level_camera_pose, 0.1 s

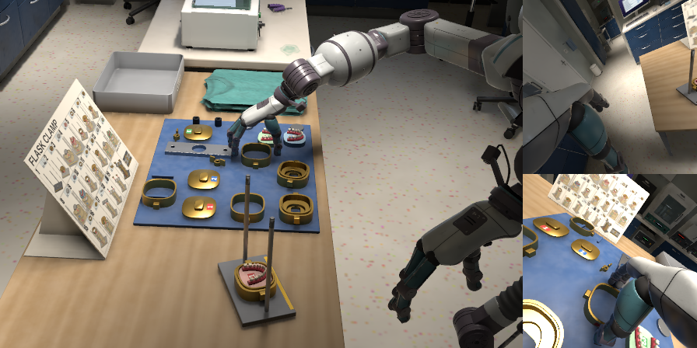R 24 976 1644, 0 100 0, -100 0 1, 101, tips 21 -3 153, 34 118 155, 9 119 154. L 302 697 757, -1 100 0, 91 1 41, 119, tips 22 14 152, 30 -130 154, 6 -130 154. Base. Camera 1019, 2 54 84, 100 -4 0
R506744661500600500400500501101t500500500i500500500m500500500 L575674439499600500591501541119t500500500i500500500m500500500 B500500500

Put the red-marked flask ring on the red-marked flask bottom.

R506745661499600500400499501101m500501500
